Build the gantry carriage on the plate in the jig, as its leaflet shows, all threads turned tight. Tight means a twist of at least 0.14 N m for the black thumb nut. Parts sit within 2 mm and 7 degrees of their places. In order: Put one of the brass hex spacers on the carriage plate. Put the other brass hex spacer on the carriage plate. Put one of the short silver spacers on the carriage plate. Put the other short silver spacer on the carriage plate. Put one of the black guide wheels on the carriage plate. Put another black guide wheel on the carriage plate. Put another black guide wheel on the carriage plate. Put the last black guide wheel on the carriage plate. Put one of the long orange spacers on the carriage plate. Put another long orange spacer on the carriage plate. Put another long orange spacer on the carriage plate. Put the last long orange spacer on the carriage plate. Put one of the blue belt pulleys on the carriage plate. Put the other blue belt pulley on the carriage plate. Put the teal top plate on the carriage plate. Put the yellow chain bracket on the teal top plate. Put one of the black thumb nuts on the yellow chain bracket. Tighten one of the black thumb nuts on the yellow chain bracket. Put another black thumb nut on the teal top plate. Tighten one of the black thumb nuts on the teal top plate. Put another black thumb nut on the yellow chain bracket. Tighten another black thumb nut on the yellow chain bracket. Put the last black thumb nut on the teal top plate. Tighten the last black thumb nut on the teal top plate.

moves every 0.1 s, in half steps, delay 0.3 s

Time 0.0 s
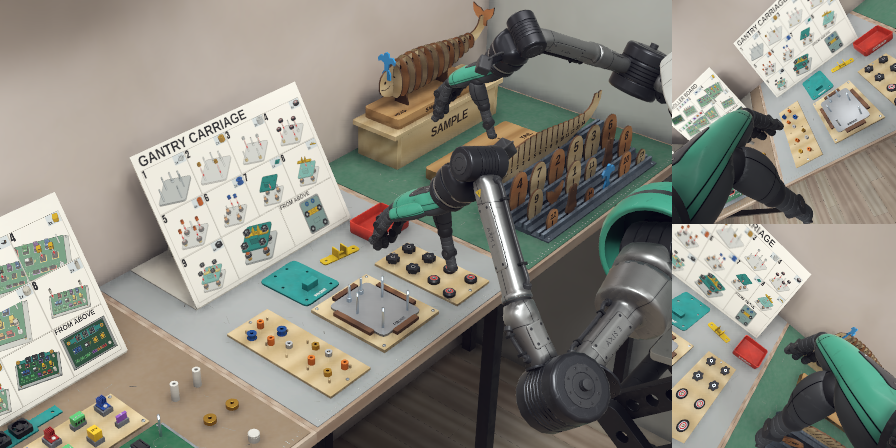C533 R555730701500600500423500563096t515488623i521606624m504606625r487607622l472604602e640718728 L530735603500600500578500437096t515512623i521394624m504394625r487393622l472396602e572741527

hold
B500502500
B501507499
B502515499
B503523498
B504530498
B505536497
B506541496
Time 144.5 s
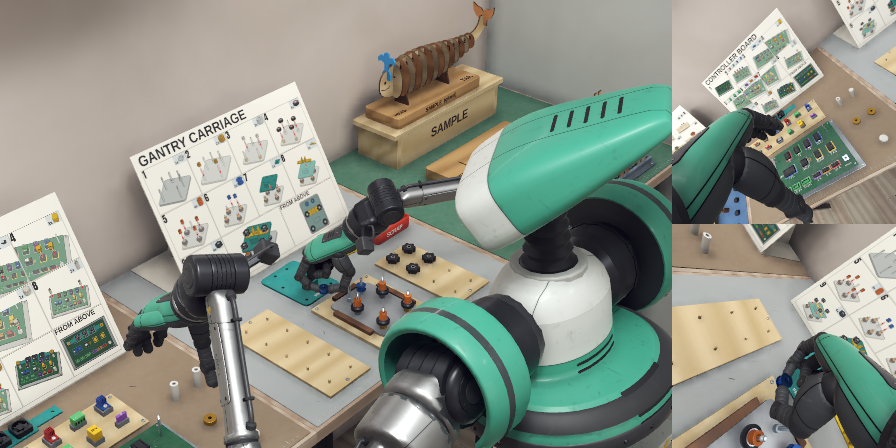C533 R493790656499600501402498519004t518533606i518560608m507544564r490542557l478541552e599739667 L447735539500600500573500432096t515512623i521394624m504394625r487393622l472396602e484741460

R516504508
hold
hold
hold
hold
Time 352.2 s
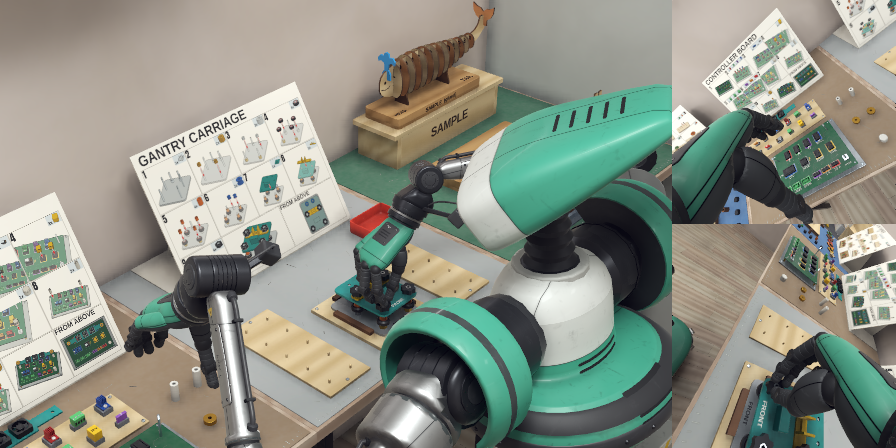C533 R517783641500600501417500445004t515537625i524554625m506557625r490540566l478539560e616723668 L447735538500600500573500432096t515512623i521394624m504394625r487393622l472396602e484741460

R502512501500586500500i501506502m500501501
R502514501501590498500
R502514501499598497500i501506501
R500514500498608499500i501507501
R500514500500614500500
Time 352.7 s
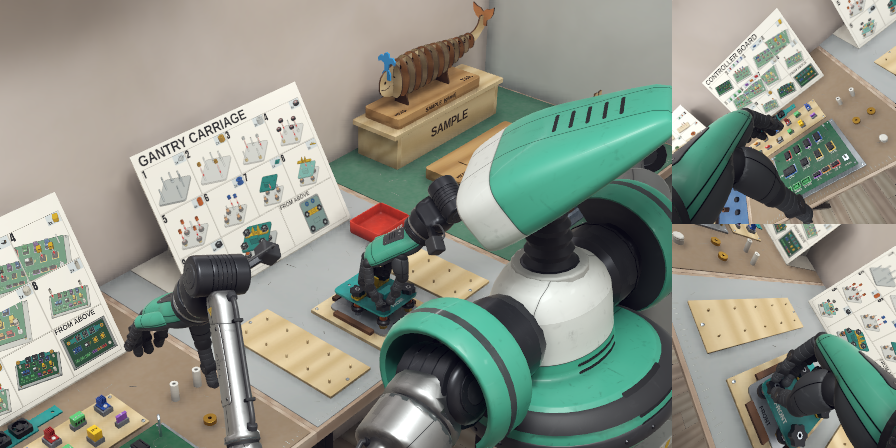C533 R517783640499600500402499519004t515537625i523555625m506557625r490540566l478539560e621721667 L447735538500600500573500432096t515512623i521394624m504394625r487393622l472396602e484741460

R500512500499616497500e375508495
R500512500499618497500e375508483
R498512499499618497500i502507502e382490473
R499512497499618497500m500502502e393454463
R500510500498612499500i502507503e415450462
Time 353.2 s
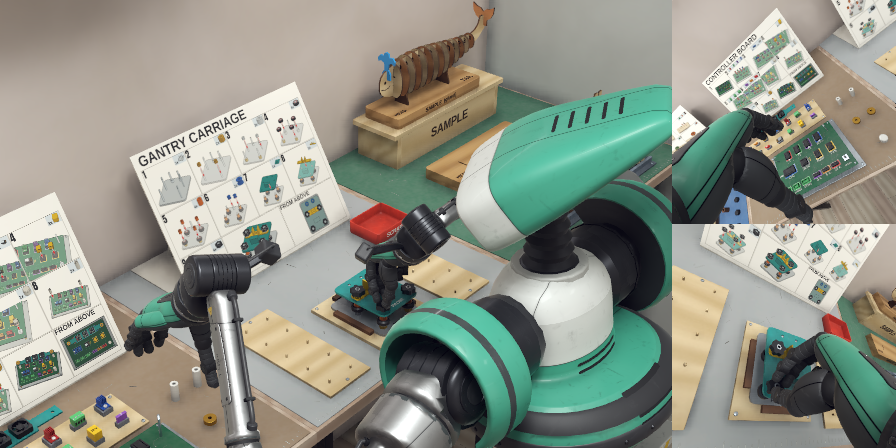C533 R517783640499600499464500593004t515537625i523555624m506556625r490540566l478539560e597723668 L447735538500600500573500432096t515512623i521394624m504394625r487393622l472396602e484741460

R500504500498574499500e454472475
R502496501498524499500
R503496502500468500500
R503498502500422500500i500501500m500499500
R503498499500400500500i499496499m500499499
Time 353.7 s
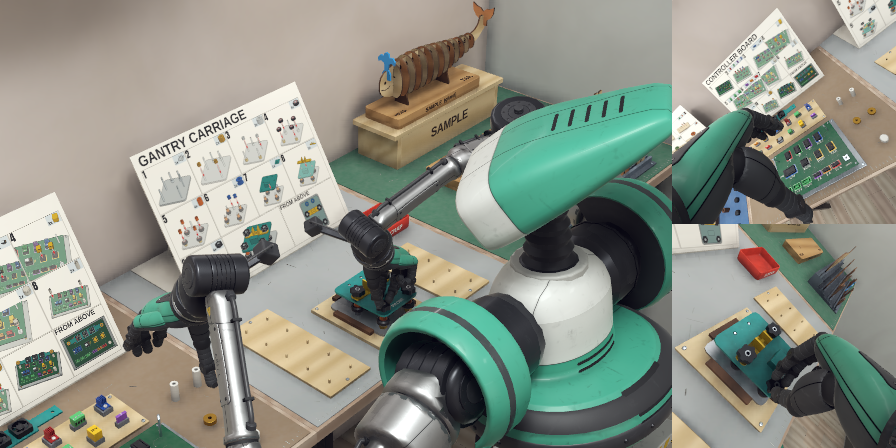C533 R516783640499600499548501588007t515537625i524559626m506558626r490540566l478539560e574714660 L447735538500600500573500432096t515512623i521394624m504394625r487393622l472396602e484740460

R503498499500396500500i499495498e582482525
R503498499500396500500
R503500499500396500500e605494518
R503498502500396500500i500499500
R503498502499396502500
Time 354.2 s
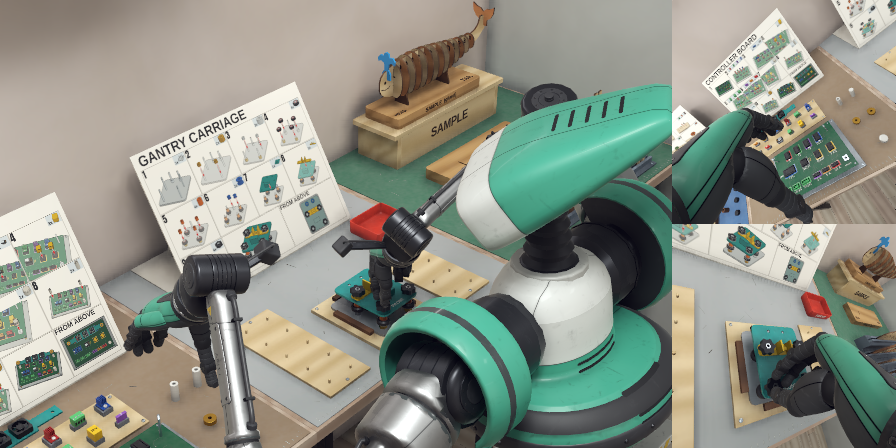C533 R517782640500600499473501596006t515537625i524558626m506557626r490540566l478539560e587711665 L447735538500600500573500432096t515512623i521394624m504394625r487393622l472396602e484741460

R503500502499400502500e595516500
R501500503499406502500
R499500502498414499500
R499500504498420499500
R499498504497424501500
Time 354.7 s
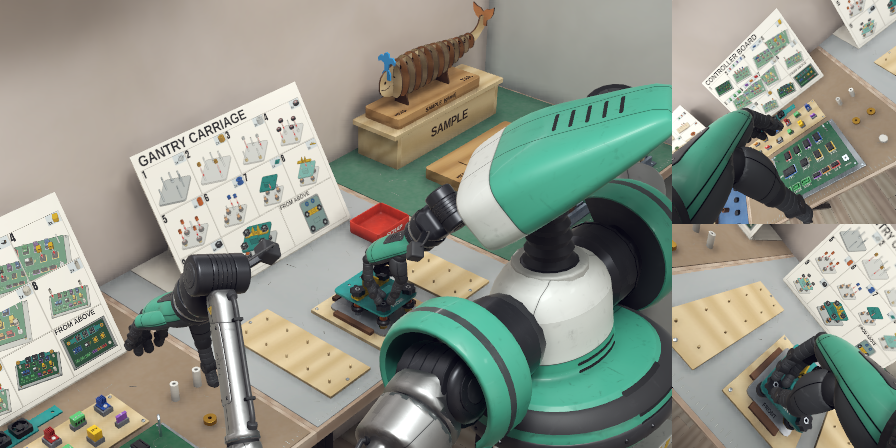C533 R518782640500600501406500533005t515537625i524556625m506557626r490540566l478539560e614712667 L447735539500600500573500432096t515512623i521394624m504394625r487393622l472396602e484741460

R498498503497426501500
R498500503499426502500e488530507
R499500502499422502500
R499500502500412500500
R497500501500400500500
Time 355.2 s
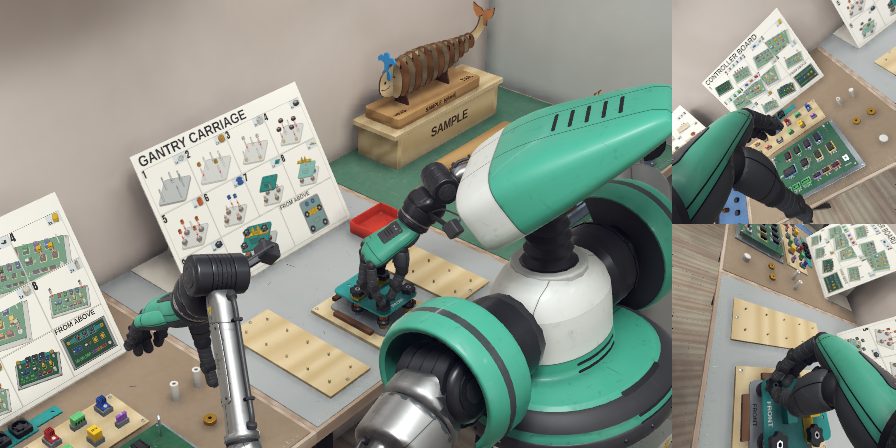C533 R517782641500600501408501462005t515537625i524556625m506557626r490540566l478539560e619714667 L447735538500600500573500432096t515512623i521394624m504394625r487393622l472396602e484741460

R497500501500396500500
R497500501500396500500
R498500499500394500500e403508492
R498500499500402500500
R498500499500438500500
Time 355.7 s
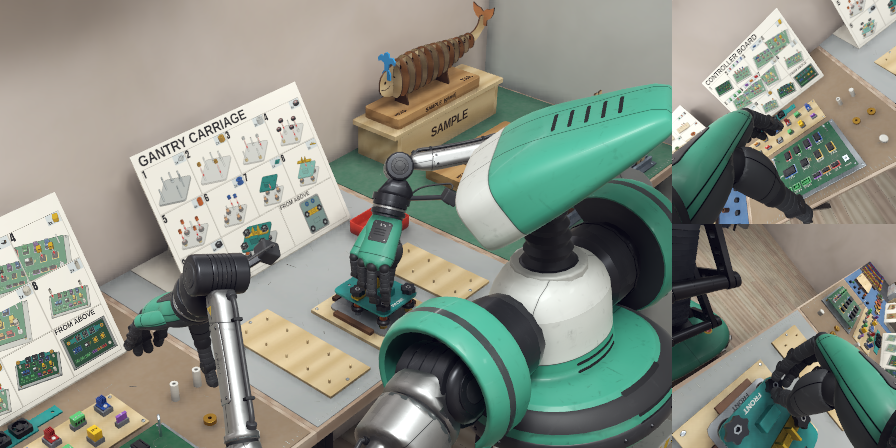C533 R517782641499600501470501405005t515537625i524556625m506557626r490540566l478539560e605722669 L447735539500600500573500432096t515512623i521394624m504394625r487393622l472396602e484741460

R500500500501478498500
hold
hold
hold
hold
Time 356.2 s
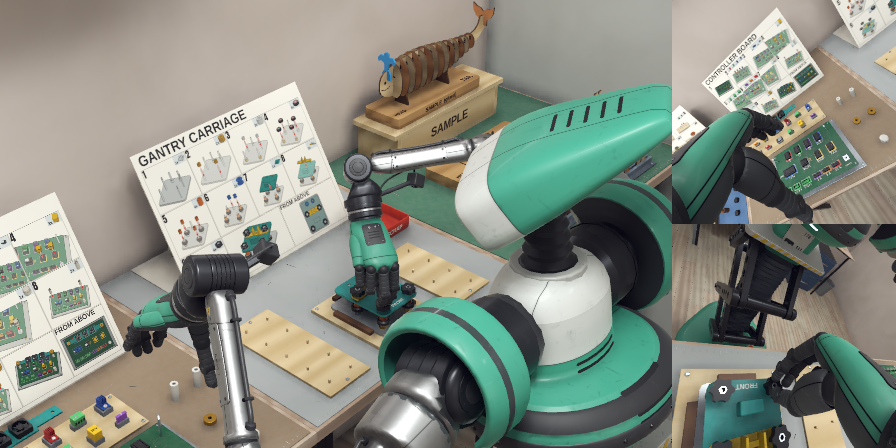C533 R517782641499600500527500404005t515537625i524556625m506557626r490540566l478539560e588723667 L447735539500600500573500432096t515512623i521394624m504394625r487393622l472396602e484741460

R500510500
R500518500500506500500
R502514501500542500500e538500508
R502514501502584501500e572496514
R502512504500602500500i500502501e595496512
R502512504500606500500i500503501e592494505
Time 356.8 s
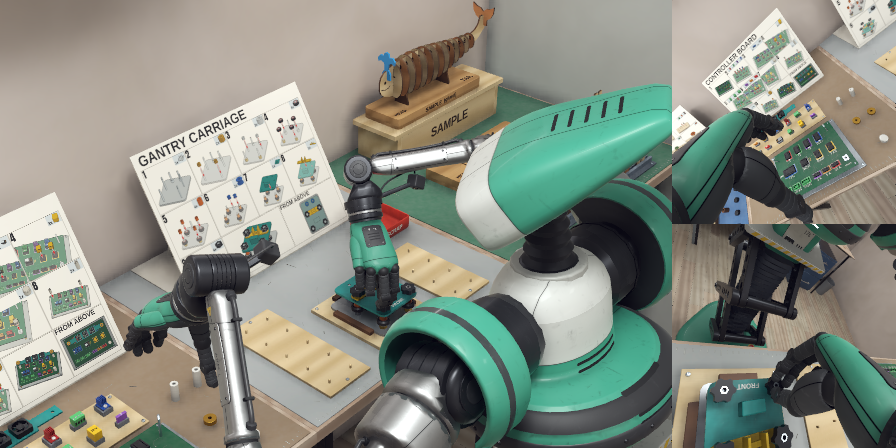C533 R517783641499600500525501403004t515537625i524555625m506556625r490540566l478539560e588724667 L447735538500600500573500432096t515512623i521394624m504394625r487393622l472396602e484741460

R502512504500606500500i500504501e589490498
R502514504500606500500i500504501e583486494
R502512501500596500500e562484493
R502512501500584500500i500504502m501501501e540484493
R502514501500580500500
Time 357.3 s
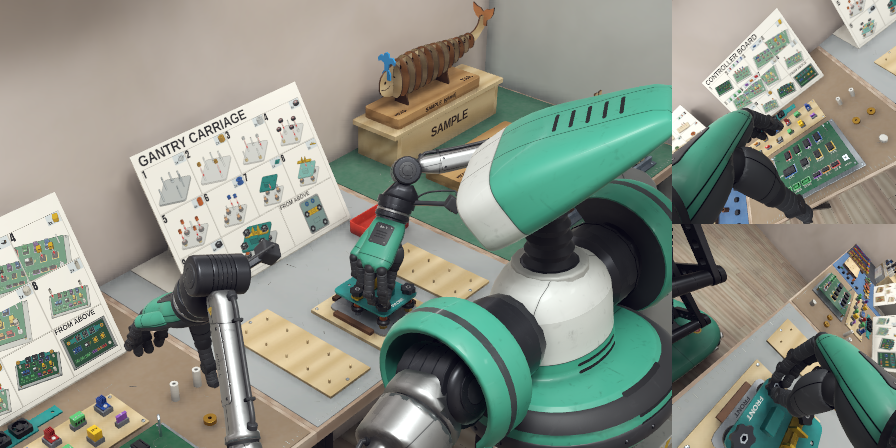C533 R517783641500600501441501419004t515537625i524555625m506556625r490540566l478539560e610721669 L447735538500600500573500432096t515512623i521394624m504394625r487393622l472396602e484741460

R502514501500578500500
R502514501498578499500i501505502m500502501
R502514501499584497500i501506502
R502514501499592497500m500502501
R502514501501598498500i501507502
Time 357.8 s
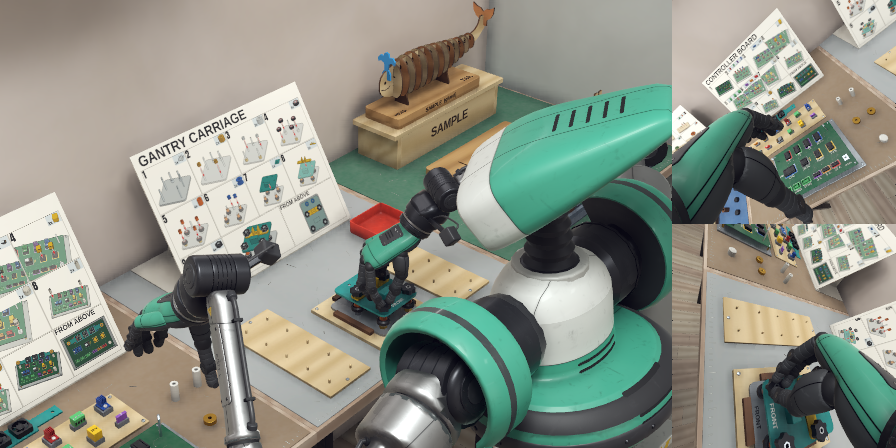C533 R517783640499600501401499485003t515537625i523554625m507556625r490540566l478539560e621717667 L447735538500600500573500432096t515512623i521394624m504394625r487393622l472396602e484741460

R500514500501602498500
R500514500498606499500i502507501e392500501
R500514500498608499500e386500492
R500514500499606497500m500502501e387510484
R499512497499606497500i502508502e394502476
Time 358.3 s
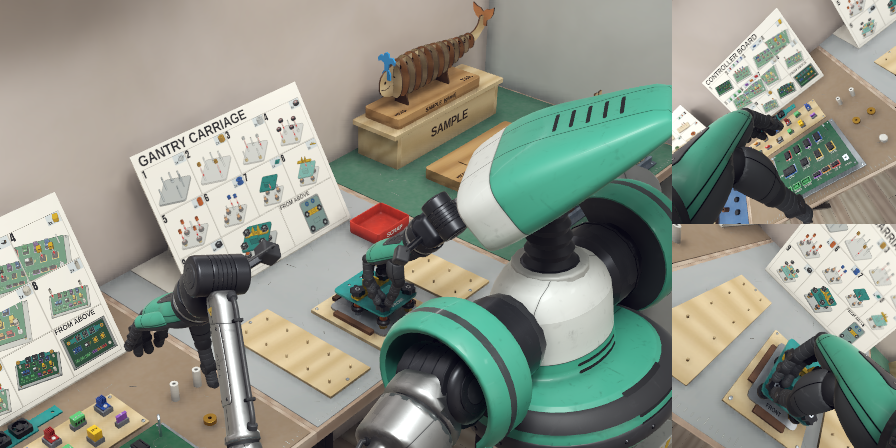C533 R517783640499600500424499565004t515537625i523555625m507556625r490540566l478539560e608718668 L447735538500600500573500432096t515512623i521394624m504394625r487393622l472396602e484741460

R501512498499606497500e402474467
R500514500499606497500m499501502e413446458
R503508499498586499500e436444459
R503500495498546499500t500502499i499501500m499501501e470462476
R506496494498494499500i499500500m499501501e500474493
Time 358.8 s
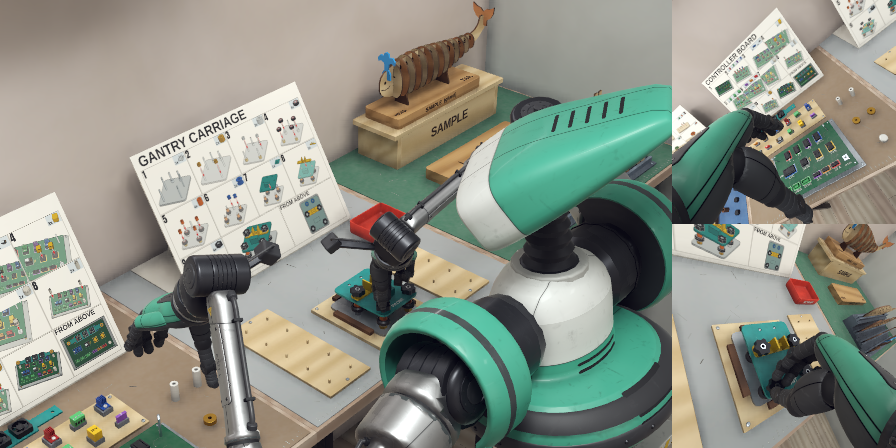C533 R516783640499600500512500599006t515537625i524557625m507558625r490540566l478539560e580715663 L447735538500600500573500432096t515512623i521394624m504394625r487393622l472396602e484741460

R504496498498438499500t500496500i499501500m500505500e532476509
R502496501499402502500t500490501i500505500m501508500
R504500501499392502500t500488500i500505499m501508499e581482526
R504498501500390500500t500492500
R502498501500390500500e605496523
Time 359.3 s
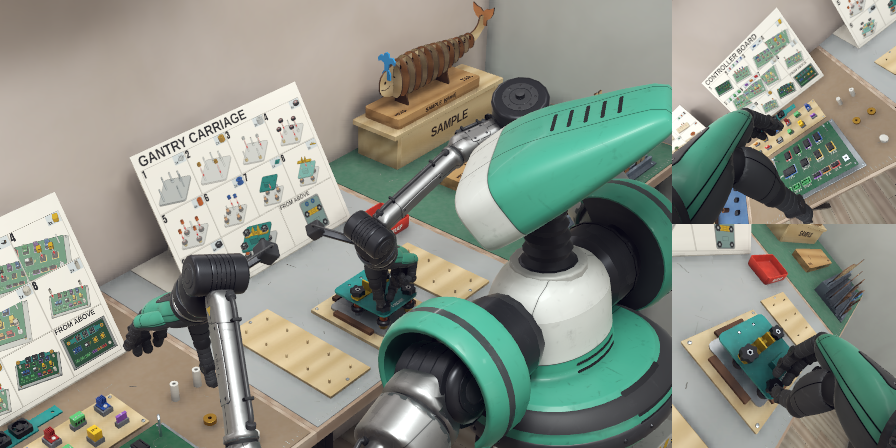C533 R517782640500600500530500595010t515537624i524563626m506561626r490540566l478539560e575704658 L447735538500600500573500432096t515512623i521394624m504394625r487393622l472396602e484741460

R502500501500390500500
R502500501499390502500e621534516
R502498501499394502500
R503500502499406502500
R501500503497416501500
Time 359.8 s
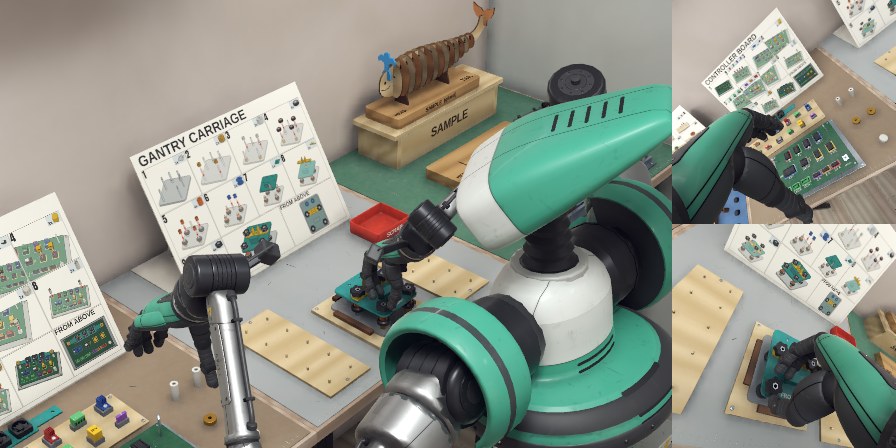C533 R517783640501600500433501575027t515526624i524568625m507568625r490540566l478539560e600703665 L447735538500600500573500432096t515512623i521394624m504394625r487393622l472396602e484741460

R498498503498422499500
R497498505499428502500
R497498505499432502500e505536508
R498498503499446502500
hold
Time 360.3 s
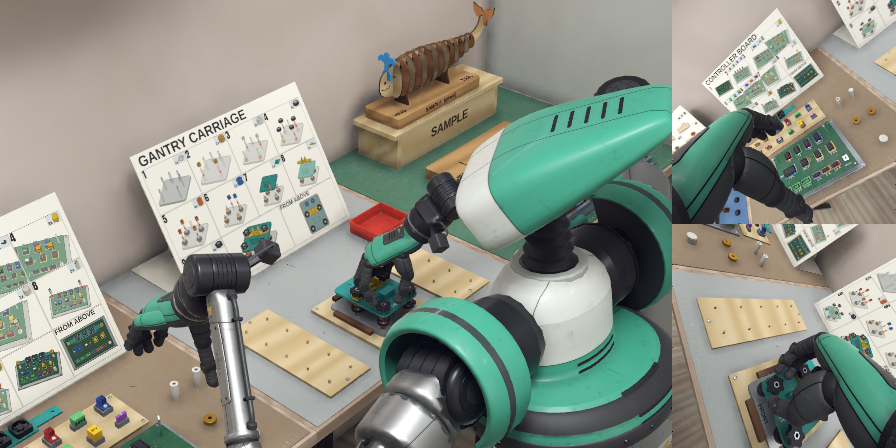C533 R518782640501600501400501497028t515526624i524568625m507568625r490540566l478539560e618708666 L447735538500600500573500432096t515512623i521394624m504394625r487393622l472396602e484741460

hold
R501500498500498500500
hold
hold
hold
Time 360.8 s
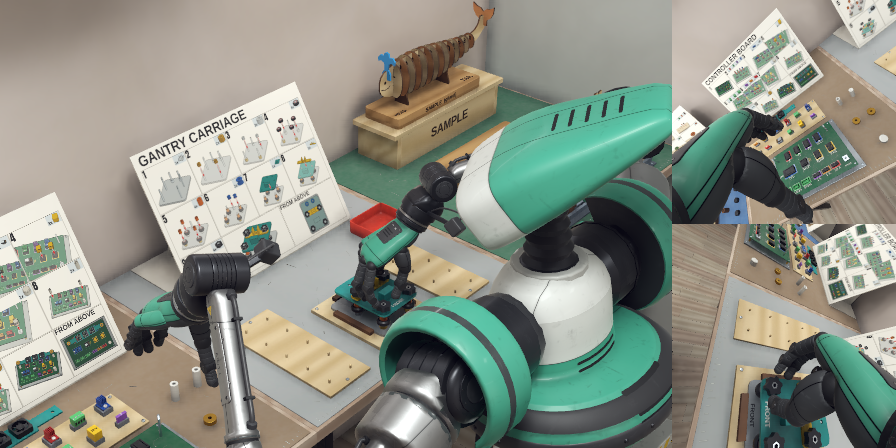C533 R517782641500600501408500462028t515526624i524568625m507568625r490540566l478539560e619713667 L447735539500600500573500432096t515512623i521394624m504394625r487393622l472396602e484741460

R500508500
R500516500
R500518500
R497516501t500503500i500498500m500497500
Rt500506500i500495500m500495500
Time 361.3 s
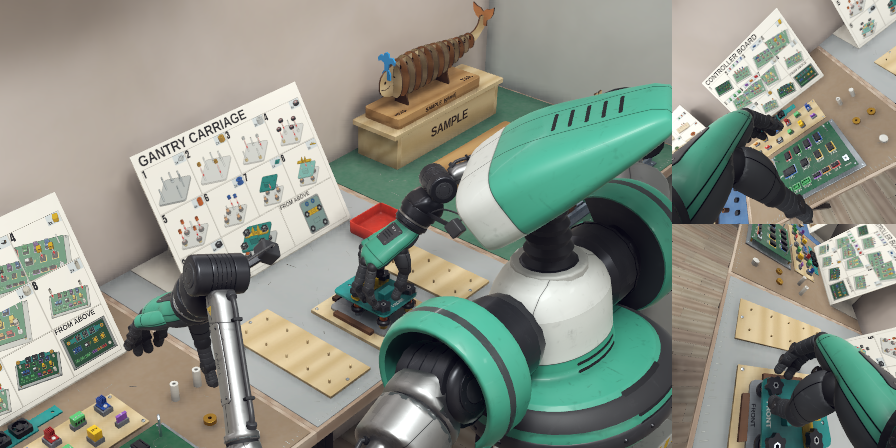C533 R517783641500600500408500461028t515526624i524568625m507568625r490540566l478539560e619713667 L447735539500600500573500432096t515512623i521394624m504394625r487393622l472396602e484741460

R500502500
Rt499500500i500498500m500495500
Rt500499500i499500500m500498500
Rt501513497i498493498m499495498r500500499l501500499
Rt502523493i498489497m499492496r500500497l501500497
